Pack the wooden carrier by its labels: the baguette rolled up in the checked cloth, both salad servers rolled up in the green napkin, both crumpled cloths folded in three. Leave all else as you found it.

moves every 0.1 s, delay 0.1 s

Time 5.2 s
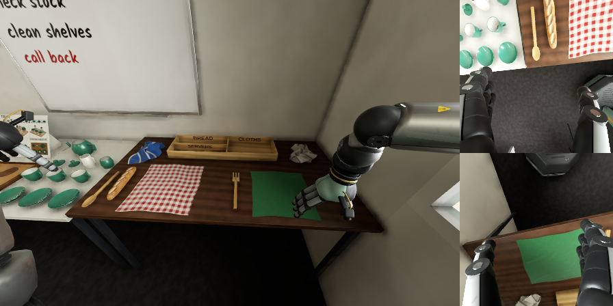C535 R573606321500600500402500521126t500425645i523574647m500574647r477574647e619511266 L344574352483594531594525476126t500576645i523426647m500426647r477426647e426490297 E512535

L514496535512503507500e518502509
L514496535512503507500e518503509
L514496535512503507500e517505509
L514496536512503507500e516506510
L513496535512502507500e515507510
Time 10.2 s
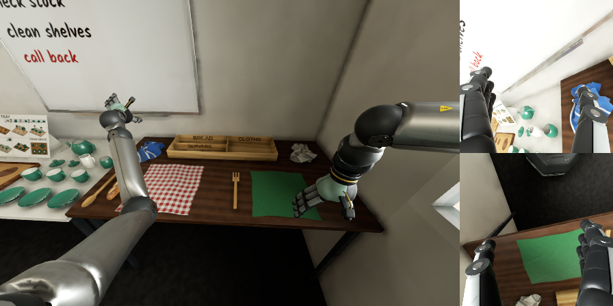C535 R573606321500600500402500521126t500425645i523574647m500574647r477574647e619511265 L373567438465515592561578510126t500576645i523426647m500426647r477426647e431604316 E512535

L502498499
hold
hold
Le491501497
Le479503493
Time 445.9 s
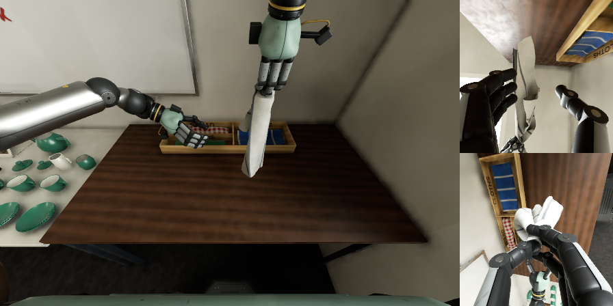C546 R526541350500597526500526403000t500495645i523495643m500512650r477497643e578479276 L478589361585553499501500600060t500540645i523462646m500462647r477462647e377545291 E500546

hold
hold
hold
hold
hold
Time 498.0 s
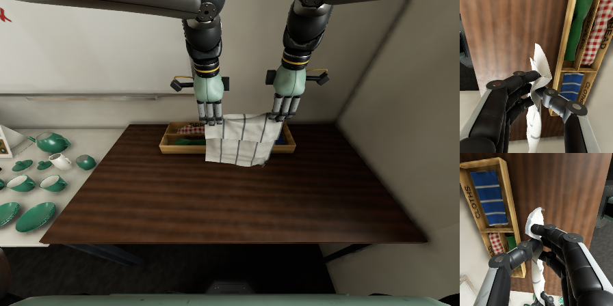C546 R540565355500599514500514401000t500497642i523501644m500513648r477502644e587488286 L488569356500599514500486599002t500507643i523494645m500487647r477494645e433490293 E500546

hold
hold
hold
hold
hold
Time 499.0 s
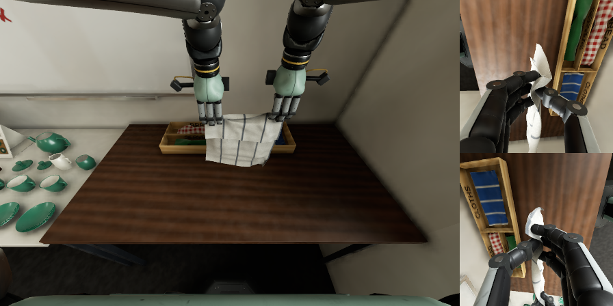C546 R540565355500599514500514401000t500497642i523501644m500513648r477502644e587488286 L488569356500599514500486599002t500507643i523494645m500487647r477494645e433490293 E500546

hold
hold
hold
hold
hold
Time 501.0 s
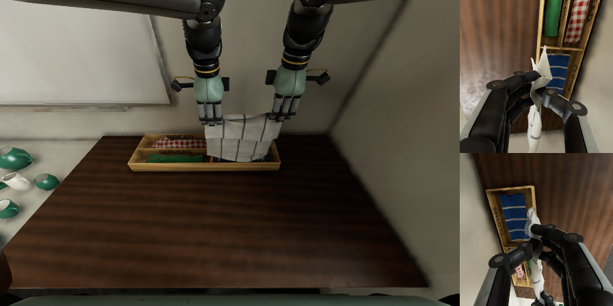C546 R539565355500599514500514401000t500497642i523501644m500513648r477502644e585488284 L488569355499599514500486599002t500507643i523494645m500487647r477494645e431490291 E500546

hold
hold
hold
hold
R503502503500501501500
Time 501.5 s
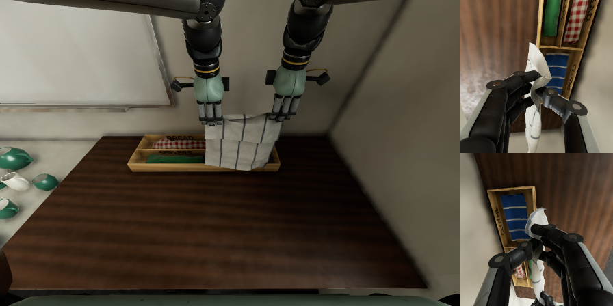C546 R540565355501599514500514401000t500497642i523501644m500513648r477502644e587489287 L489569356500599514500486599002t500507643i523494645m500487647r477494645e433490294 E500546

hold
hold
hold
R499499498 L499499498
hold
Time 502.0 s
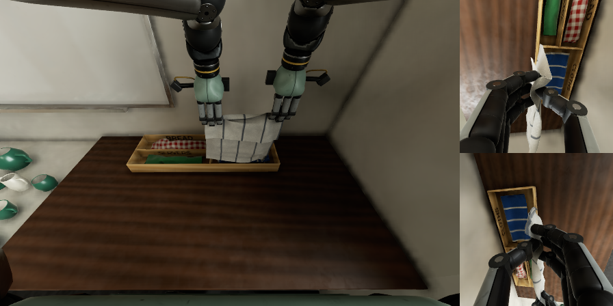C546 R540565355500599514499514401000t500497642i523501644m500513648r477502644e587489286 L489569356499599514500486599002t500507643i523494645m500487647r477494645e433490294 E500546

hold
hold
hold
hold
hold
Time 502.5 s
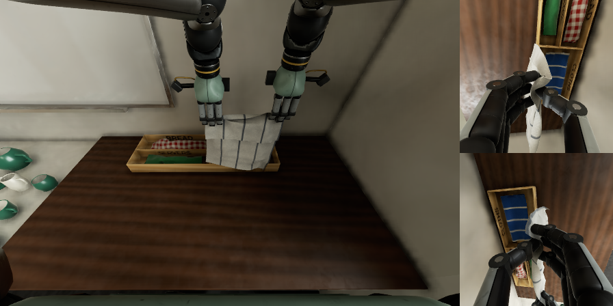C546 R540565356500599514499514401000t500497642i523501644m500513648r477502644e587489286 L489569356499599514500486599002t500507643i523494645m500487647r477494645e433490294 E500546

hold
hold
hold
hold
hold
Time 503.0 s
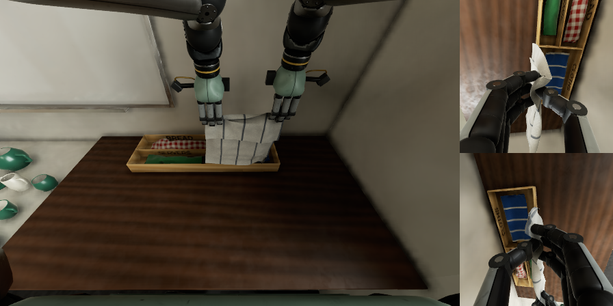C546 R540565356500599514499514401000t500497642i523501644m500513648r477502644e587489286 L489569356499599514500486599002t500507643i523494645m500487647r477494645e433490294 E500546

hold
hold
hold
hold
hold
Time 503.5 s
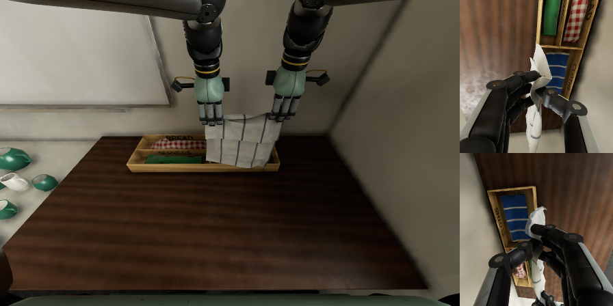C546 R540565356500599514499514401000t500497642i523501644m500513648r477502644e587489286 L489569356500599514500486599002t500507643i523494645m500487647r477494645e433490294 E500546

hold
hold
hold
hold
hold
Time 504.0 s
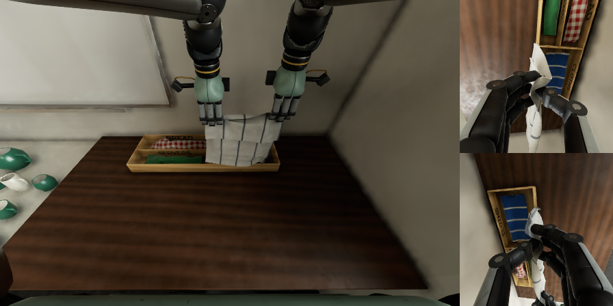C546 R540565356500599514499514401000t500497642i523501644m500513648r477502644e587489286 L489569356499599514500486599002t500507643i523494645m500487647r477494645e433490294 E500546

hold
hold
hold
hold
hold
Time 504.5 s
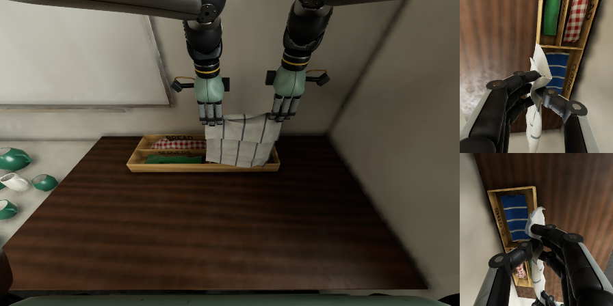C546 R540565356500599514499514401000t500497642i523501644m500513648r477502644e587489286 L489569356499599514500486599002t500507643i523494645m500487647r477494645e433490294 E500546

hold
hold
hold
hold
hold
R505500506 L504502505
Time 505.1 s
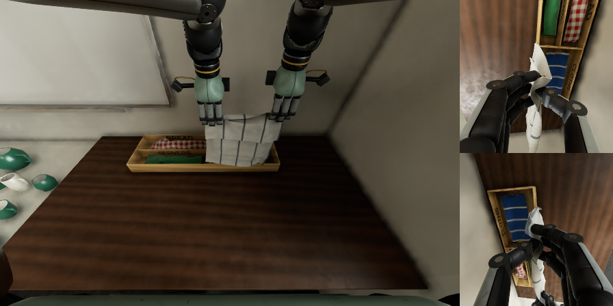C546 R540565356500599514499514401000t500497642i523501644m500513648r477502644e587489286 L489569356499599514500486599002t500507643i523494645m500487647r477494645e433490294 E500546

R510500513501500500500 L510505512501500500500
R513502517 L512507516
R512503516502500500500 L511507515502500500500
R510504514 L509507513
R508504512502500500500 L507507511502500500500
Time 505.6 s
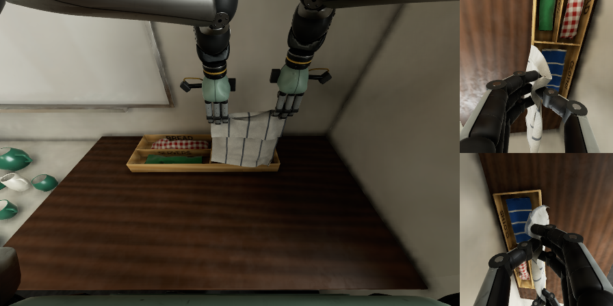C546 R544567362500599515499515401000t500497642i523501644m500513648r477502644e587490288 L493572362500599515500485599002t500507643i523494645m500487647r477494645e439493297 E500546

R505504510 L504508510
R504505509502500500500 L502509509502501499500
R502507508 L500510508
R500508507 L499511506502500500500
R499510506502500500500 L498512506
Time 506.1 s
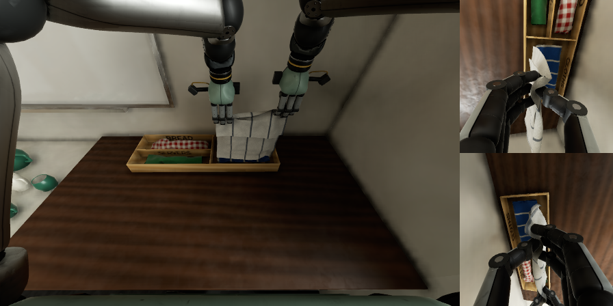C546 R547570369500598518500518402000t500497642i523501644m500513648r477503644e587493292 L496578368500598518501482598002t500507643i523494645m500487647r477494645e443497301 E500546

R499512505 L498513505502500500500
R500514504502500500500 L499515504
R500514504 L498515503502499500500
R499515504502500500500 L498515504
R499514504 L498514504502500500500
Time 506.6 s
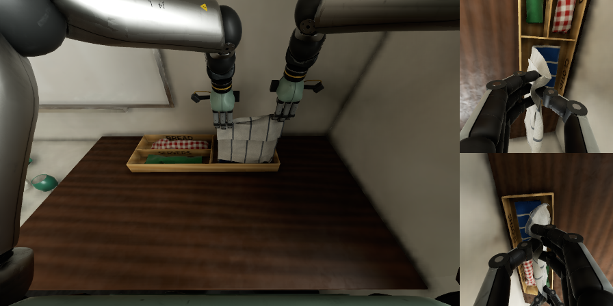C546 R547577372500598520500520402000t500497642i523501644m500513648r477503644e588496294 L497585371500598520500480598002t500507643i523494645m500487647r477494645e443500303 E500546

R499513504502500500500e502512509 L498512505
R500511505e503513510 L498510505502500500500
R500509506502500500500 L498509506
R499507508502500500500 L499508507502500500500
R499506509502500500500 L499507508502500500500
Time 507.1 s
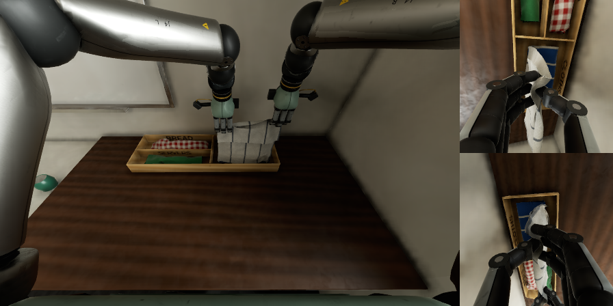C546 R547585376500597523500523403000t500497642i523501644m500513648r477503644e589502298 L496592375500597523500477597002t500507643i523494645m500487647r477494645e443505306 E500546

R500505509502500500500 L498506509502500500500
R500504510502500500500 L498505510502500500500
R499504511502500500500 L499505510502500500500
R499504511503500500500e496511509 L499505511502500500500
R500505511e499514510 L498505511502500500500
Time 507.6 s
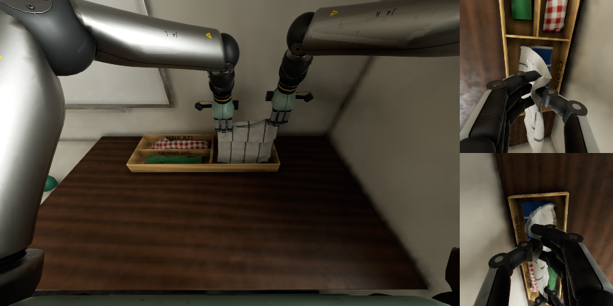C546 R547588382500596526500526404000t500497642i523501644m500513648r477503644e587505301 L497595381500597526501474597002t500507643i523494645m500487647r477494645e445508308 E500546

R500505512502500500500e497513510 L499505511503500500500
R500506512502501500500e494509508 L499506511
R500507511503500500500 L498507511502500500500
R499506511503500500500 L498507511503500500500
R499507511503500500500 L499508511504500500500
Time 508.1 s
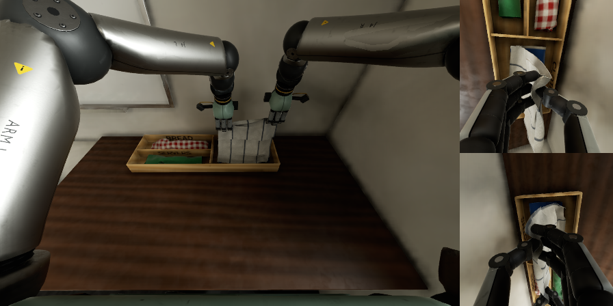C546 R547591389500595530500530405000t500497642i523501644m500513648r477503644e586509304 L496599387500596529501471596002t500507643i523494645m500487647r477494645e447511310 E500546

R500508512503500500500 L499508511503500500500
R500508512504500500500 L498509511503500500500e503515507
R500508512504500500500 L498509512503500500500e502516507
R500509512503500500500 L498510512503500500500
R500509512503500500500 L499509512504500500500
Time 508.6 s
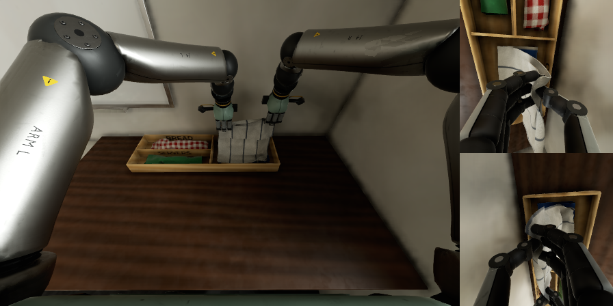C546 R547596396500594535500535406000t500497642i523501644m500513648r477503645e585513307 L496604394500594534501466594002t500508643i523494645m500487647r477494645e448517313 E500546

R500510512503500500500 L499510512504500500500
R500510513504500500500 L498510512503500500500
R499510513504500500500e497519509 L498511513503500500500e504521507
R500511513503501500500 L498511513503500500500
R500512513503501501500 L498512513503499500500
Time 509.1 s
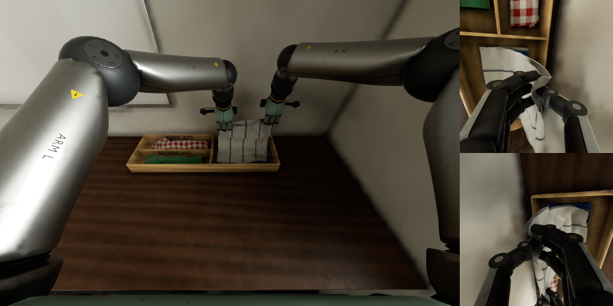C546 R547602403501592540500540408000t500497642i523501644m500513648r477503645e583519311 L497609402500592540501460592002t500508643i523494645m500487647r477494645e451523315 E500546

R500511513503500500500 L499511513504499500500
R500511513504500500500 L499511512504500500500
R500511513504500500500 L498512512503500500500e506523505
R499512513503500500500 L498513514503500500500
R499512513503500500500 L498513513503500500500
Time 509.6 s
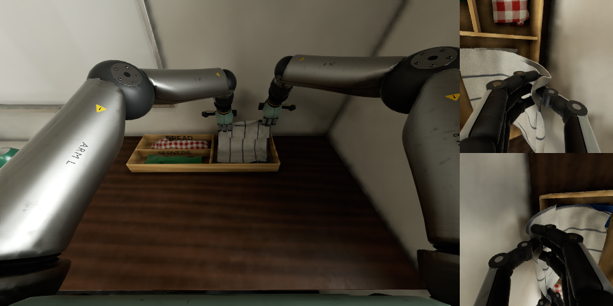C546 R547609411500589545500545411000t500497642i523501644m500513648r477503645e580526314 L497616410500590544500456590002t500508643i523494645m500488647r477494645e453532318 E500546

R500507508 L498507507r500504498
hold
hold
L498498498r500503499
hold
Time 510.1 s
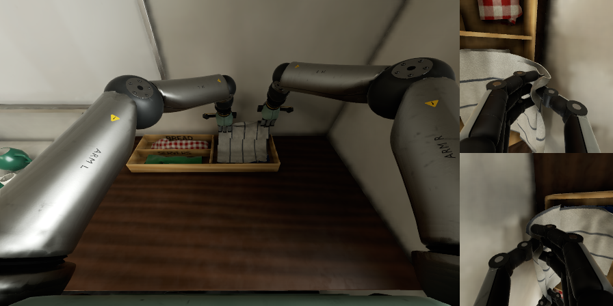C546 R547613415501588547500547412000t500497642i523501644m500513648r477503645e579529315 L497620413500589547501453589002t500508643i523494645m500488647r477495644e456536318 E500546

hold
hold
hold
hold
hold
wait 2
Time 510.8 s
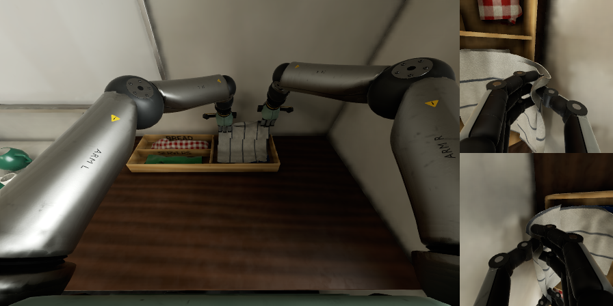C546 R547613415501588547500547412000t500497642i523501644m500513648r477503645e579529315 L497620413500588547501453588002t500508643i523494645m500488647r477495645e456537318 E500546

R500499494 L498499495
R500500489 L498500490
R500501486499500500500 L498501488
R500502486 L499502488
R499503487 L498502488
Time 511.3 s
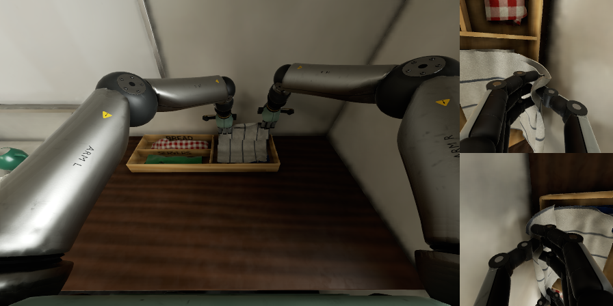C546 R547614410501589546500546411000t500497642i523501644m500513648r477503645e582528314 L497621410500588547501453588002t500508643i523494645m500488647r477495645e452535318 E500546

R500503487499500500500 L498502489
R500504487498500500500 L499503489
R500505487498500500500 L499504490
R500507487498500500500 L499505490
R500509487497500500500 L499507489
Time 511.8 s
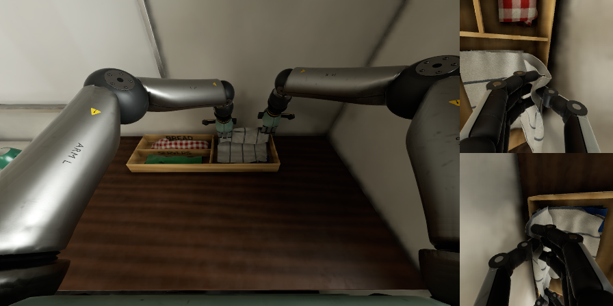C546 R547617405501590544500544410000t500497642i523501644m500513648r477503645e585528313 L497623405500588547501453588002t500508643i523494645m500488647r477495645e449534318 E500546

R500509488 L499508490
R499510488498500500500 L498508490
R499511488497500500500 L499508490
R500511487 L499508490
R500510488498500501500 L499508490
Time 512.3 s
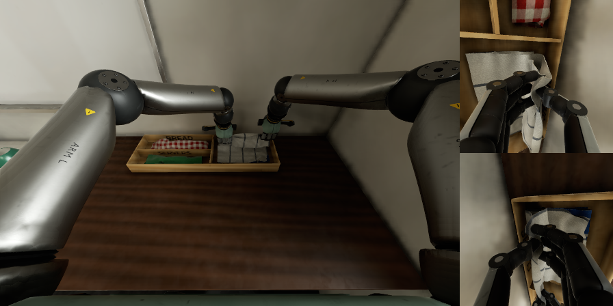C546 R547623399501592540500540408000t500497642i523501644m500513648r477503644e587529313 L496627400500588547500453588002t500508643i523494645m500488647r477495645e446534319 E500546

R500510488498500501500 L500508489
R499510488497500500500 L499507490
R499510488497500500500 L499508490
R499510488497500500500 L499508490
R500510488497500500500 L499507490
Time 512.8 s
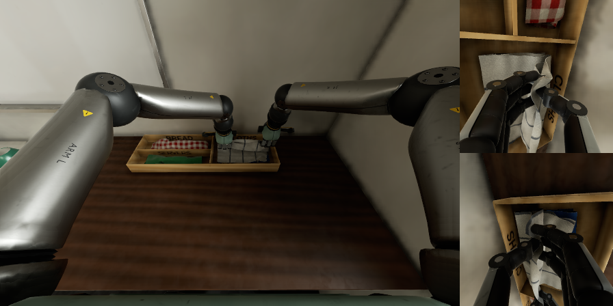C546 R547629393500593536500536407000t500497642i523501644m500513648r477503644e589532313 L496632396500588547500453588002t500508643i523494645m500488647r477495645e443536319 E500546

R500510488497500500500 L499506489
R500510488497500500500 L499507489
R500509489497500500500 L499507490
R500509489497500500500e496502502 L499507491
R500509489497500500500e496502502 L499507491
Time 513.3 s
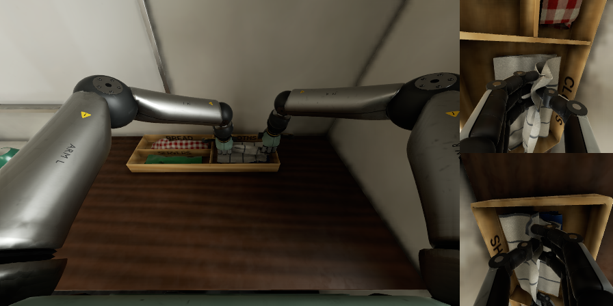C546 R547635387500595530500530405000t500497642i523501644m500513648r477502644e590534313 L496636391500588547500453588002t500508643i523494645m500488647r477494645e441537319 E500546

R499508490497500499500e497505502 L499506491
R499507490497500500500e497507503 L499505491
R500507490497500500500 L499505491
R500507490497500500500 L500505491
R500506491497500500500 L500504493
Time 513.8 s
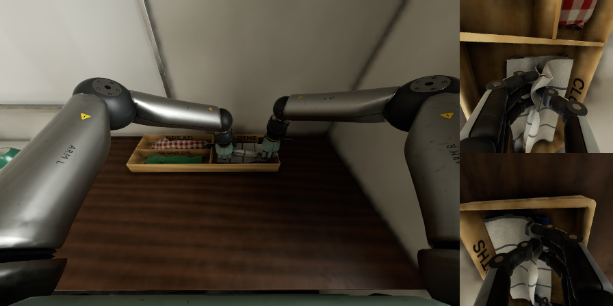C546 R547640382500597525500525403000t500497642i523501644m500513648r477502644e590535313 L496640386500588547500453588002t500508643i523494645m500488647r477494645e440538320 E500546

R500503495 L499502496
R500500498
hold
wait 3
Rt500508496i500501500m500488495r500499499 L499499499501500500500t500491495i500502499m500509497r500502499
Rt500498499i500508501m500495497r500506501 L499499498502500500500t500500499i500495501m500502499r500495501
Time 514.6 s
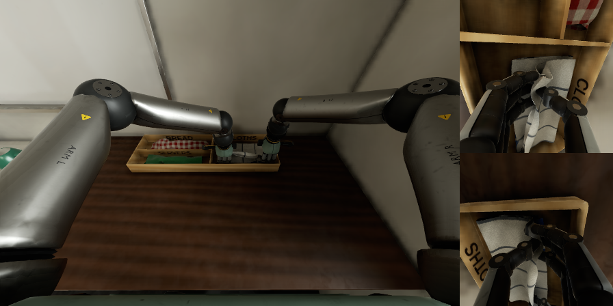C546 R547641381500597523500523403000t500497642i523501644m500513648r477502644e590536314 L496641385500588547500453588002t500508643i523494645m500488647r477494645e440539320 E500546

R499498500501500500500t500486502i500515503m500503498r500514502 L499499498502500500500t500511501i500488502m500495500r500488502
R499497500t500482503i500517503m500506499r500516503 L499498499502500500500t500514502i500486502m500492500r500486502
R499496499501500500500t500481503m500508500r500513502 L500497499t500515502i500488501m500491500
R500495498t500495502i500501501m500500501r500502501 L500497498501500499500t500504501i500499500m500499500r500499500
R500494498501500500500t500497500i500501500m500501500r500501500 L500496496t500503501i500499500m500499500r500499500
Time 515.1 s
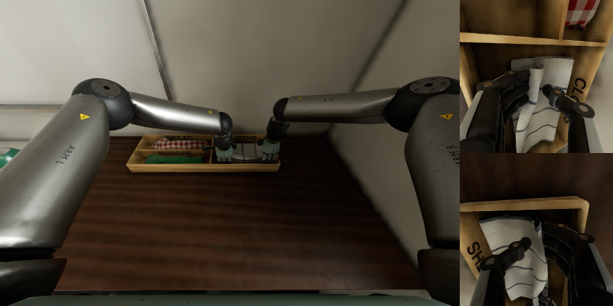C546 R547640381500597524500524403020t500481645i523518647m500518647r477518647e591536313 L496641385500587549501451587021t500520645i523481647m500481646r477481647e439538320 E500546

R499493498t500497500i500503500m500503500r500503500 L499494494501500500500t500504500i500497500m500497500r500496500
R499491497502500500500t500493500i500508500m500507500r500508500 L499493493t500506500i500493500m500494500r500493500
R499490496t500499500i500501500m500501500r500501500 L500492491t500501500i500499500m500499500r500499500
R500490496t500498500i500502500m500502500r500502500 L500491490499500500500t500503500i500497500m500498500r500498500
R500491495t500496500i500504500m500504500r500504500 L500490490498500500500t500505500i500496500m500495500r500496500
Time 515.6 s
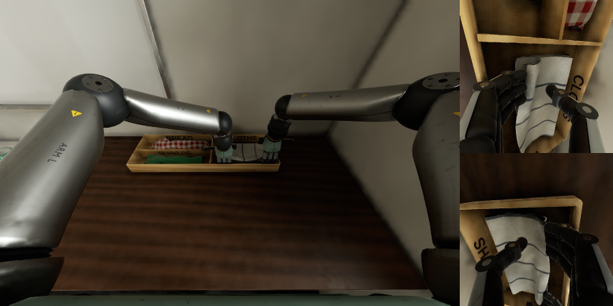C546 R547636380500597526500526403026t500477645i523521647m500521647r477521647e592533312 L496638382501587550500450587028t500524645i523478647m500478647r477478647e438536319 E500546

R500491493t500492500i500509500m500508500r500508500 L499490489498500500500i500495500m500495500r500495500
R499490492t500499500i500501500m500500499r500501500 L499490489497500500500t500501500i500499500m500499500r500499500
R499489491499500500500t500498500i500502500m500501500r500502500 L500489488495500500500t500502500i500497500m500497500r500497500e500492498
R499487491498500500500t500496500i500503500m500503500r500503500 L500487488494500500500t500505500i500493500m500493500r500493500e502491498
R499485491498500500500t500492500i500508500m500508500r500508500 L500486490493500500500t500506500i500493500m500493500e501492498
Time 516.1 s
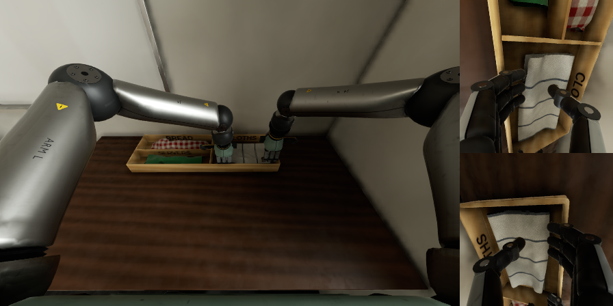C546 R547631377500597525500525403034t500473645i523525647m500525647r477525647e595530310 L496632376500590544500456590035t500528645i523474647m500474646r477474647e436532318 E500546

R500484491498500500500t500499500i500501500m500501500r500501500 L499485490493500500500t500501500i500499500m500499500r500499500e500492498
R500484491497500500500t500498500i500502500m500502500r500502500 L499483491492500500500t500502500i500499500m500499500r500499500
R500482490497500499500t500496500i500503500m500504500r500503500 L500481491491500500500t500505500i500496500m500496500r500496500
R499480491497500499500t500492500i500507500m500508500r500508500 L499478491491500500500t500507500i500493500m500493500r500493500
R499478492498500500500i500507500 L499476491491500500500
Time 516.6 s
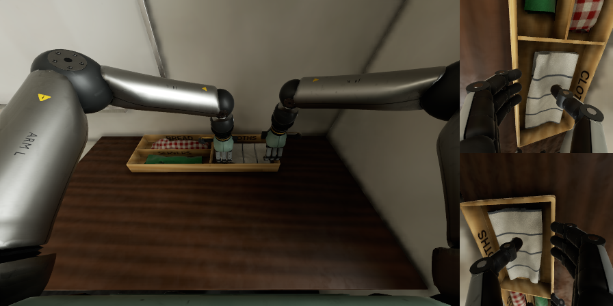C546 R547623372500598521500521402045t500468645i523531647m500531647r477531647e596526308 L496624372500595531500469595047t500533645i523468647m500468647r477469647e436526316 E500546

R499476491498500500500 L499474491490500500500
R500477492498500500500e498487495 L500475492491500500500
R500485495 L500483494494500500500
R499494497499500500500
R499499499
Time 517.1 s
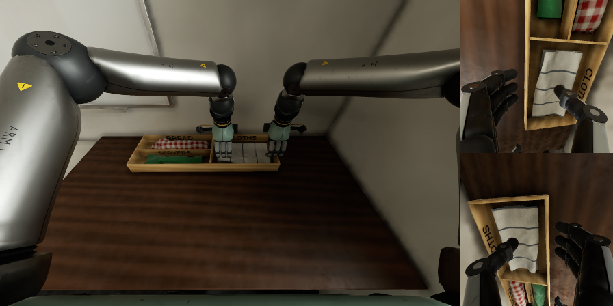C546 R547613369500598518500518402056t500462645i523536647m500536647r477537647e597519306 L496613368500598517501483598056t500537645i523464647m500464646r477464647e437521315 E500546

hold
L499499499
hold
hold
R499499498
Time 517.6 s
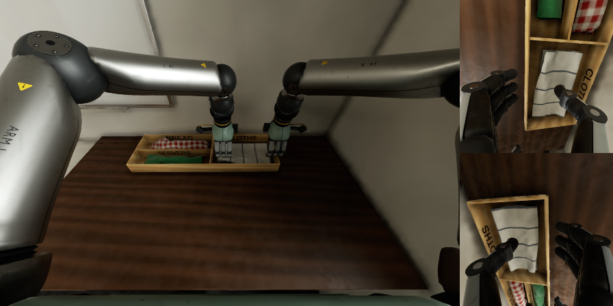C546 R547613369500598518500518402057t500462645i523536647m500536647r477537647e596519305 L496613368500599517501483599056t500538645i523464647m500464646r477464647e437521315 E500546

L499499499
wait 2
R499494489t500497500i500503500m500504500r500503500 L490494489t500504500i500497500m500497500r500497500
R499489479t500493500i500507500m500507500r500507500 L482489479t500507500i500493500m500493500r500493500
R498486474t500490500i500510500m500510500r500510500 L478487474t500510500i500490500m500490500r500490500
R497487473t500488500i500512500m500511500r500511500 L477487475t500512500i500489500m500489500r500488500
